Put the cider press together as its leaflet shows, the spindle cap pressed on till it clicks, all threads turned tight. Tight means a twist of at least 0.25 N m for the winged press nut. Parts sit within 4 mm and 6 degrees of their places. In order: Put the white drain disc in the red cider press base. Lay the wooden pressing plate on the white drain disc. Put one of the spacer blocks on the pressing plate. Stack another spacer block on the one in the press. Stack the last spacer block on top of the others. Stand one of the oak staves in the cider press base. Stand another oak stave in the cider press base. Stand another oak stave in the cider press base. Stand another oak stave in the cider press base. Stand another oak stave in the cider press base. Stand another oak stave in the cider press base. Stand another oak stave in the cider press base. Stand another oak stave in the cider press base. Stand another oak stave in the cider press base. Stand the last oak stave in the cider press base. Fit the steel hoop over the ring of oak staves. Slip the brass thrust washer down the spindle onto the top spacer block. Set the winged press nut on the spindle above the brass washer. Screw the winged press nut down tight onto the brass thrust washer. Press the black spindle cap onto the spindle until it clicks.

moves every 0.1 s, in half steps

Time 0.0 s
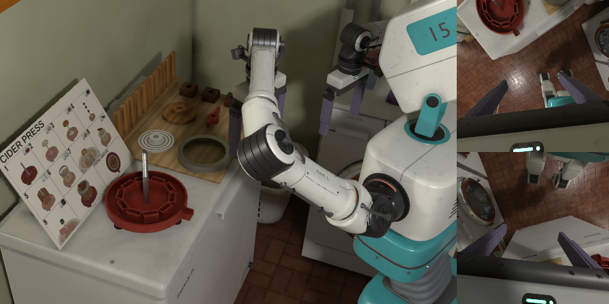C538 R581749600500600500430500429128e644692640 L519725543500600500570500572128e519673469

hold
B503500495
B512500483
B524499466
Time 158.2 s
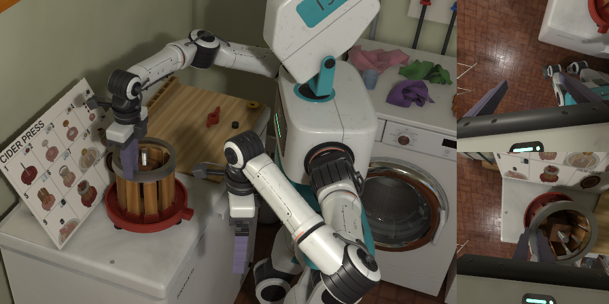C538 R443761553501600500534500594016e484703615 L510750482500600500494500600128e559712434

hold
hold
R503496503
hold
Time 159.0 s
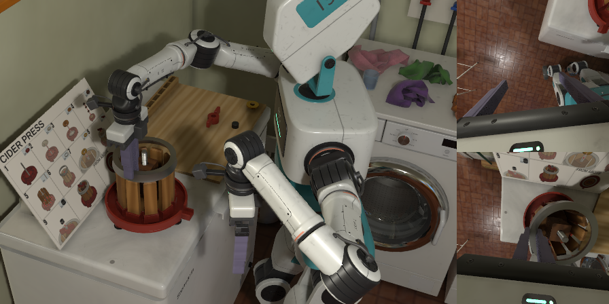C538 R443761553501600500534499594016e484703615 L510750482500600500494500600128e559712434

R501506503504500500500
R499516502
R500518500504500500500
R502516501
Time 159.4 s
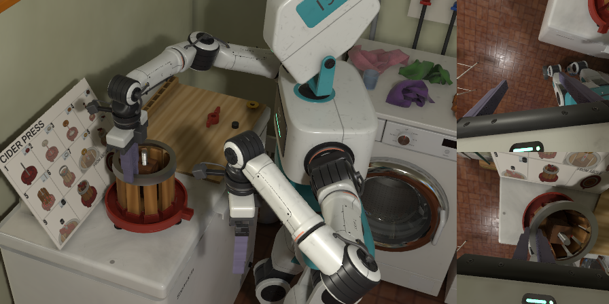C538 R443765553501600502534498594016e483704614 L510750482500600500494500600128e559712434

R502514501
R502514501
R502512501
R501510503
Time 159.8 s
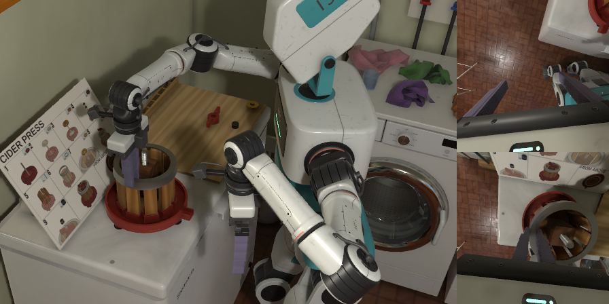C538 R443768553500600502534498594016e483706615 L510750482500600500494500600128e559712434

R499506502
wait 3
R500498500
hold
hold
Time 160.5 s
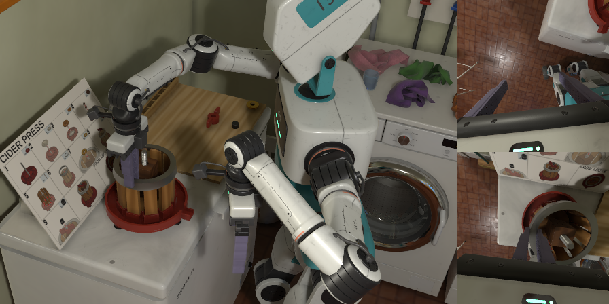C538 R443769553501600502534498594016e483706615 L510750482500600500494500600128e559712434

hold
R500498500
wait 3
R502498501503500499540
R502500501500500500540
R500500500500500500540
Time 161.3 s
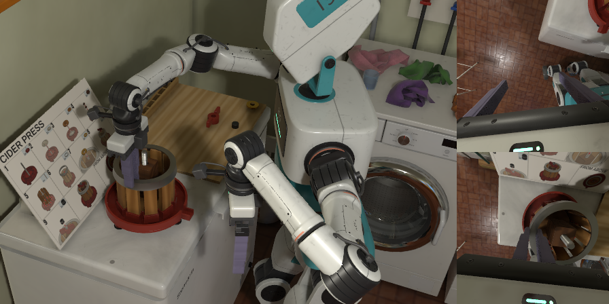C538 R443768553501600501534498594027e483706615 L510750482500600500494500600128e559712434

R499500502500500500540
R500500500500500500524
hold
hold
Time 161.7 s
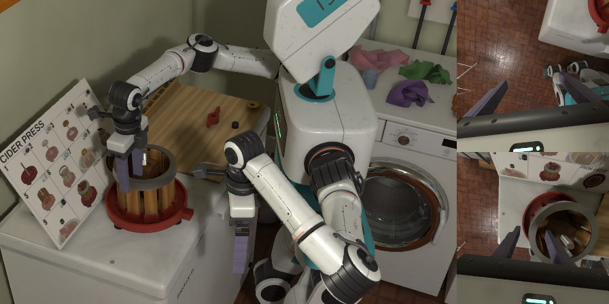C538 R443768553501600501534498594061e483706615 L510750482500600500494500600128e559712434

hold
hold
R502488501
R501468503503500499500
R502442505
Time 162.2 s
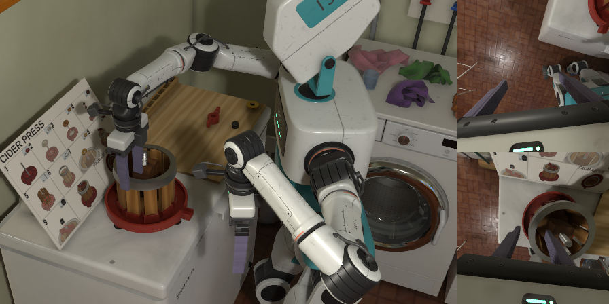C538 R443765553501600502534498594061e483705614 L510750482500600500494500600128e559712434

R505422508
R513430533
R524456565
R532482590
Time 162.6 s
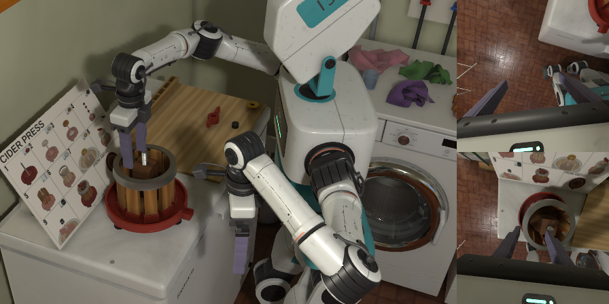C538 R446752560501600503534497594061e484697622 L510750482500600500494500600128e559713433

R538494601
R545500604499498497500
R551500601499496497500
R553502600501494498500
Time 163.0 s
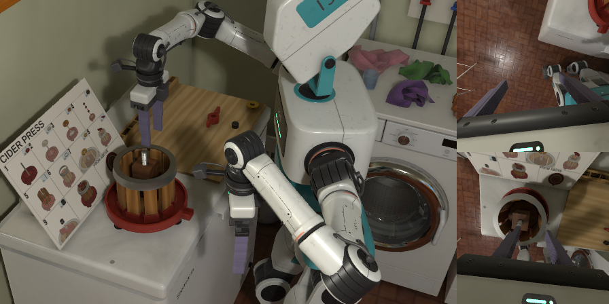C538 R455751582500600501533499594061e487696648 L510750482500600500494500600128e559713434

R554502598501494498500
R557510597501492498500
R557518595501492498500
R555528595501492498500
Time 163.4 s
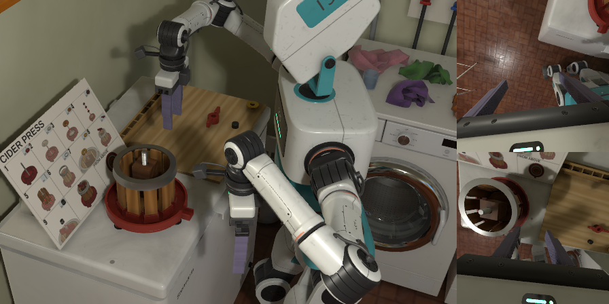C538 R467753603500600501527499596061e495699671 L510750482500600500494500600128e559713434

R554534592501492498500
R554538592501492498500
R554538592501492498500e576534581
R554540592501492496500e582536575
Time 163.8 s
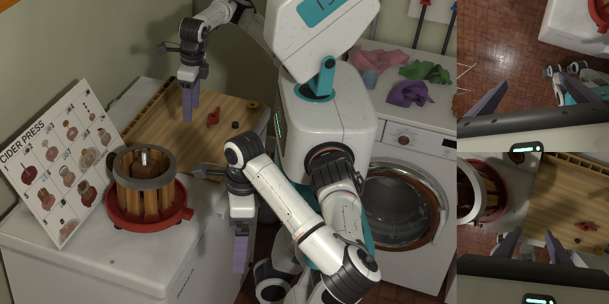C538 R479760623499600501522499598061e510707690 L510750482500600500494500600128e559713434

R555538590501492498500e590540567
R555538590501492498500
R554538592501492498500
R554538592501492498500
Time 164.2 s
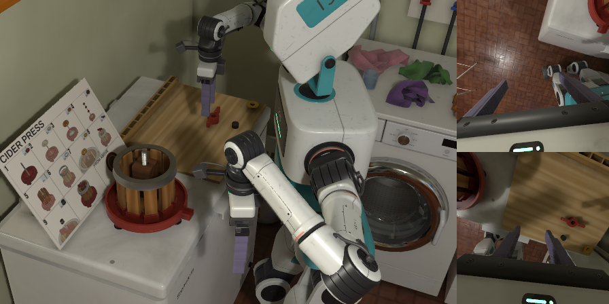C538 R491769643500600500516500599061e532717704 L510750482500600500494500600128e559713434

R552538591501494498500
R553536589503494499500
R553536589502492501500
R552536591500492500500e623548492
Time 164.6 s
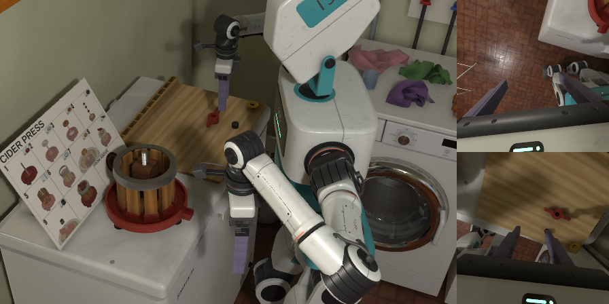C538 R502777663500600500510500599061e559727708 L510750482500600500494500600128e559713434

R552538591501492498500e616540483
R553538589501492498500e615516474
R553538589502492501500e610490466
R551538589502494501500
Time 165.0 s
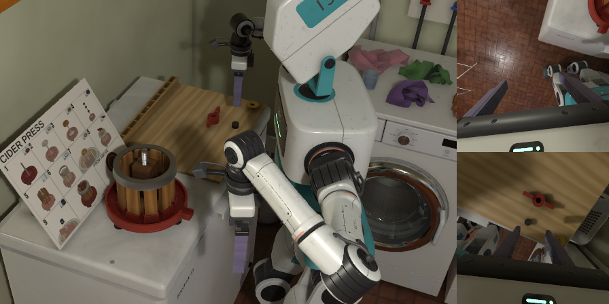C538 R514785682500600500504500600061e585732702 L510750482500600500494500600128e559712434

R550540586502494501500
R546544580
R542546574501496498500e547504473
R534540561e529508481
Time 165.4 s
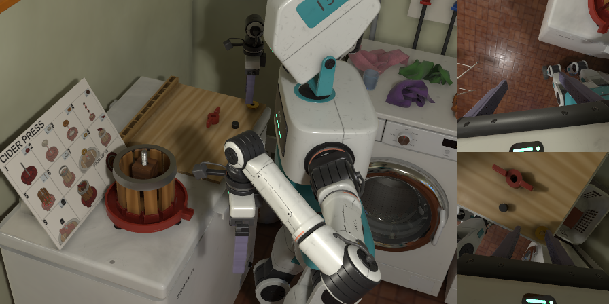C538 R524795700500600499501501600061e599732695 L510750482500600500494500600128e559712434

R525530542
R515518523502500501500
R505506508
hold
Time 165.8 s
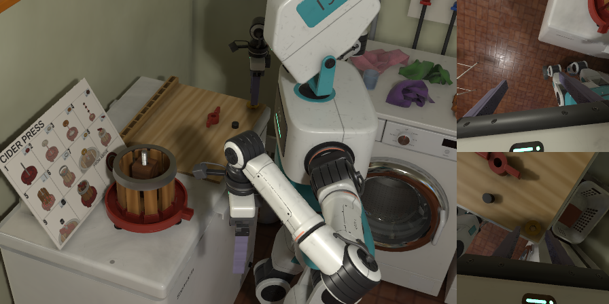C538 R528799706500600500500500600061e602732693 L510750482500600500494500600128e559712433

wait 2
R500500500
hold
R498500499
hold
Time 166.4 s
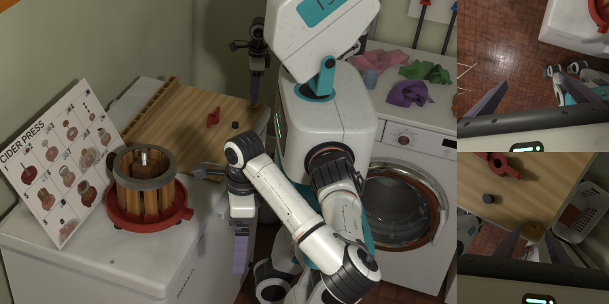C538 R527799706500600500500500600061e601732693 L510750482500600500494500600128e559712434

hold
R500502500
R500516500
R500532500
R500536500
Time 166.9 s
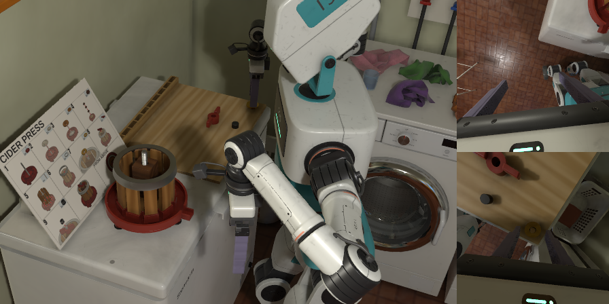C538 R527803706500600500500500600061e601732693 L510750482500600500494500600128e559712434

R500528500
R500516500
hold
hold
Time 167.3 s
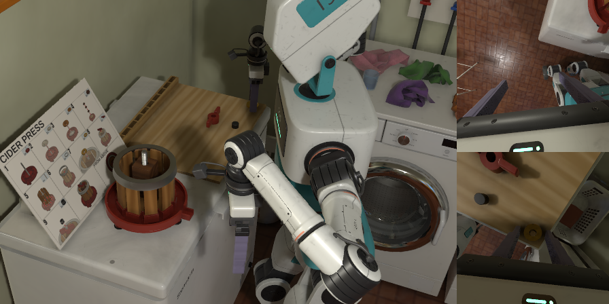C538 R527807706500600500500500600061e601732694 L510750482500600500494500600128e559712434

hold
R500500500500500500460
R500500500500500500460
R500500500500500500460
R500500500500500500460
R500500500500500500490
R500500500500500500490
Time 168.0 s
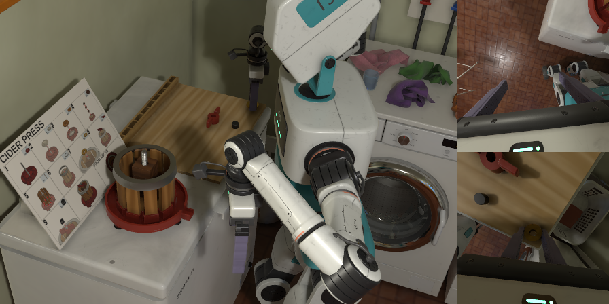C538 R527807706500600500500500600042e601732694 L510750482500600500494500600128e559712434

R500488500500500500490e505504498
R500468500e505502498
R497444492500498500500e497498501
R489424479500494500500e489496506
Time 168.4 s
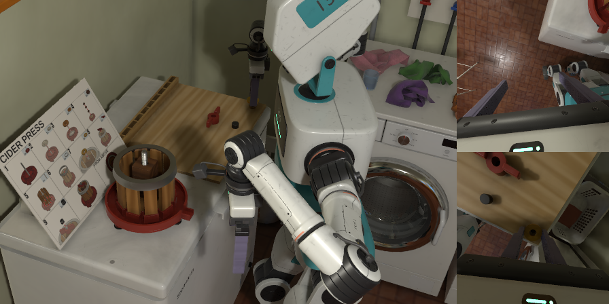C538 R527800705500600500500500600042e601732693 L510750482500600500494500600128e559712434

R475426458500486500500
R462442433500478500500
R452458419499474497500
R450466414499474497500e429496539
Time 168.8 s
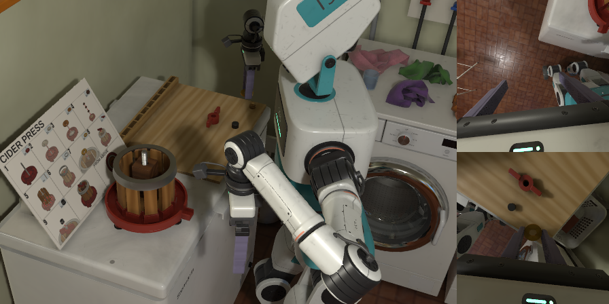C538 R520787693500600501485499599042e594730698 L510750482500600500494500600128e559712433

R451468412498474499500
R451468412499472502500
R449468411497472501500
R449468411498472499500
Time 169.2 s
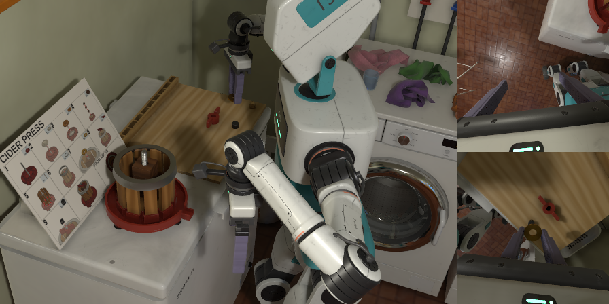C538 R509780673500600501465499594042e574728706 L510750482500600500494500600128e559712434

R448468413498474499500
R450468414497474501500
R449468411497472501500
R449468411500472500500
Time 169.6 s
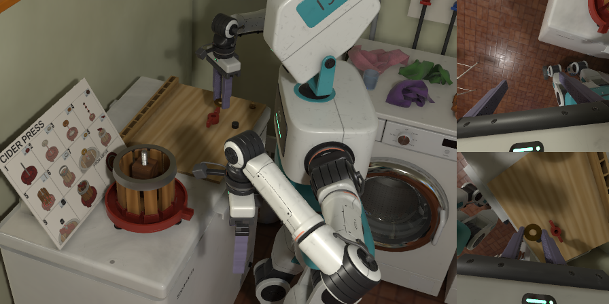C538 R498773654500600500447500585042e547723707 L510750482500600500494500600128e559712434

R448468413500474500500
R451468412497472501500e390466462
R451468412497472501500e397462451
R450468414499472502500e401468444
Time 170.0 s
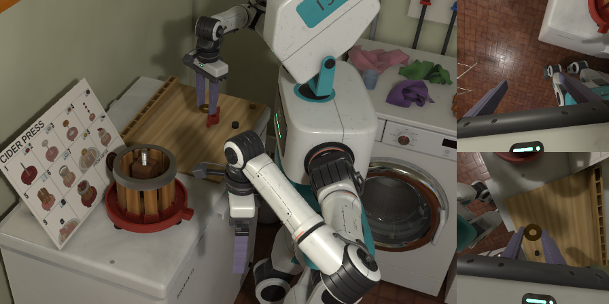C538 R487765635500600501430500572042e521716699 L510750482500600500494500600128e559712434

R449468411499474502500
R449468411499474502500
R450468414499472502500
R450468414497472501500e438462422
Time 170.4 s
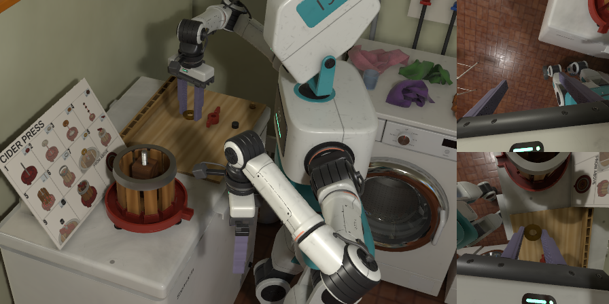C538 R476759616500600501417500556042e501711683 L510750482500600500494500600128e559712434

R450468414497474501500e451454423
R450470414499474502500e453464417
R449476416499478502500e455478416
R450486418499484502500e462484416
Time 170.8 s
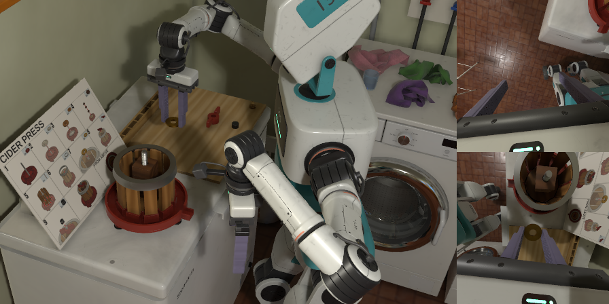C538 R465752597501600501408500539042e491703665 L510750482500600500494500600128e559712434

R453494424499490502500
R457502428499494502500
R459508430
R459510435
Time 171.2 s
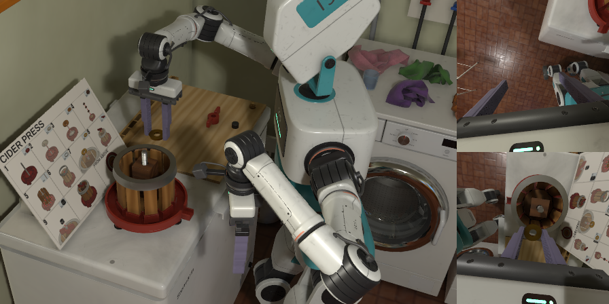C538 R456752581501600501406500534042e484702647 L510750482500600500494500600128e559712434

R464508443
R474506458
R483504476
R493502491
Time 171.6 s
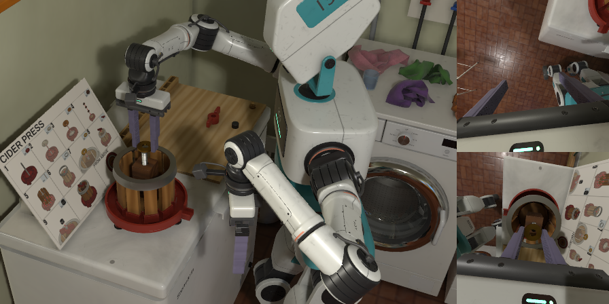C538 R450754571500600501406500534042e483702636 L510750482500600500494500600128e559712434

hold
hold
R500512500498500499500
R500522500
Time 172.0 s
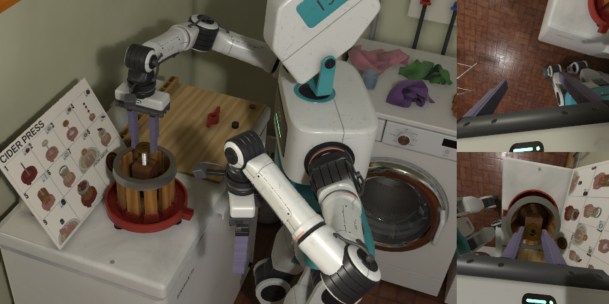C538 R450755571500600500406500534042e482703637 L510750482500600500494500600128e559712434

R499526502
R499526502
R500534500
R500542500
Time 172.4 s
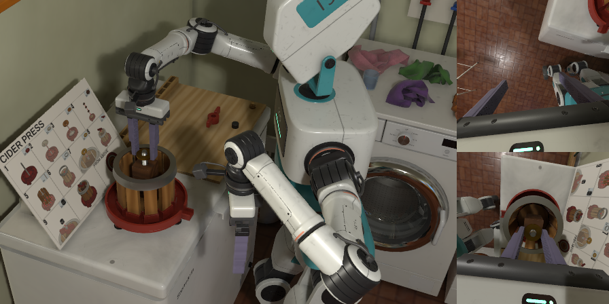C538 R450761571500600500406500535042e482706638 L510750482500600500494500600128e559712434

R500536500
R498522499
R500510500
hold
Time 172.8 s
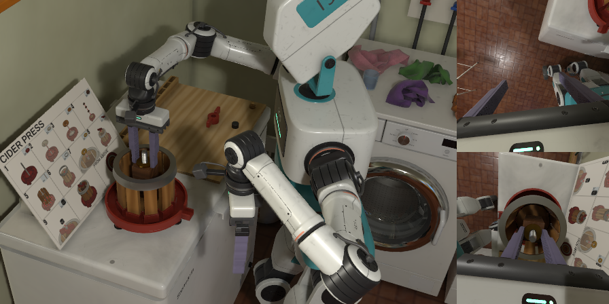C538 R449766571500600500406500535042e481708638 L510750482500600500494500600128e559712434

hold
R500502500500500500520
hold
hold
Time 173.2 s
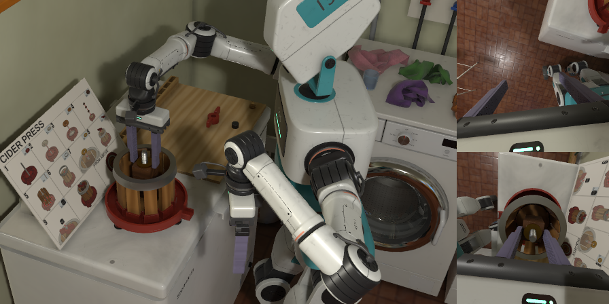C538 R449766571500600500406500535061e481708638 L510750482500600500494500600128e559712434

hold
hold
hold
R503490503
R505472510
